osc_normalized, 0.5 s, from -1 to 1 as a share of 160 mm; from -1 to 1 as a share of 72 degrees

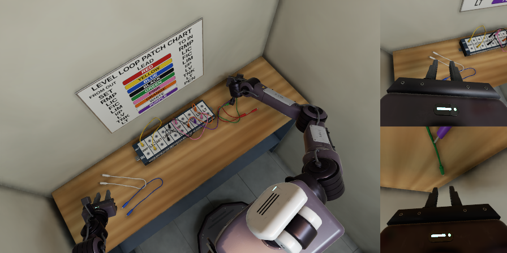R 658 -446 71, 44 -54 -72, 78 63 1, 29. L 497 384 237, 67 -24 -70, -34 -94 0, 29. Base. Camera 140 148 1319, 34 -17 -93, -57 -82 -5

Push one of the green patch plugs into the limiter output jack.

[-0.004, 0.010, 0.000, 0.000, 0.000, 0.000, 0.48, 0.000, 0.000, 0.000, 0.000, 0.000, 0.000, 0.48, 0.000, 0.000, 0.000]
